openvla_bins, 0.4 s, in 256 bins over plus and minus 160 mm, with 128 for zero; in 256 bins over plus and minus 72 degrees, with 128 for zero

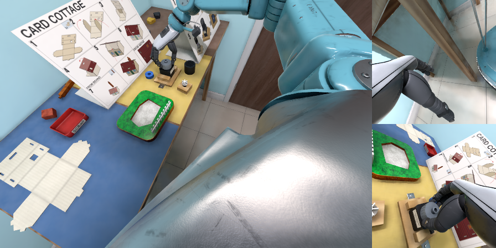R -86 -264 568, 0 47 89, -96 23 -13, 37, tips 15 20 124, 21 71 126, 3 72 125. L -247 611 500, 0 47 88, 41 81 -43, 96, tips 15 12 123, 21 -106 124, 4 -106 125. Base. Camera 1235, 0 -47 -89

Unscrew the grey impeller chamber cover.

128 128 129 128 127 126 102 126 104 135 129 145 132 128 136 130 128 128 128 128 128 128 255 128 128 128 128 128 128 128 128 128 128 128 128
